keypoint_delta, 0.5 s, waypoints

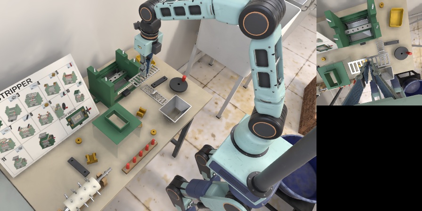R 46 759 742, 1 100 -1, 65 0 76, 7. Base. Camera 1749, 11 80 60, 99 -13 0

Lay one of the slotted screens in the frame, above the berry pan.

R438493491503499505495499495 B500500500
